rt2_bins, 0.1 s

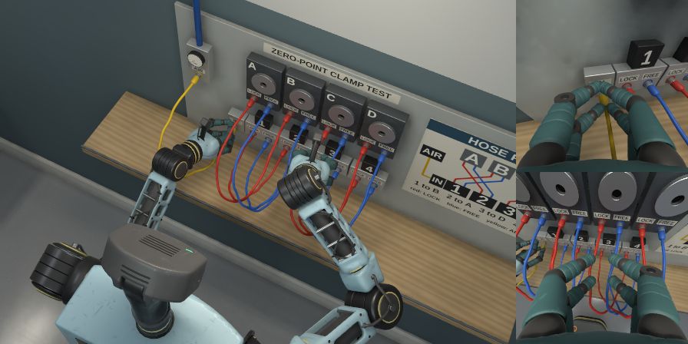R 538 -107 324, 72 11 -69, 15 -99 0, 16, tips 19 -16 131, 19 16 131, -19 17 131, -19 -17 131. L 644 171 144, 91 -21 -35, -23 -97 0, 0, tips 19 2 131, 19 -7 133, -19 -3 132, -19 15 134. Base. Camera -239 -321 1559, 48 22 -85, 44 -90 2

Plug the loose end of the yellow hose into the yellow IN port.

0 128 128 128 128 128 128 218 128 128 128 128 128 128 128 128 128 128 128 128 129 128 128 128 128 128 255 128 131 131 128 124 133 128 125 133 128 132 133 128 128 128
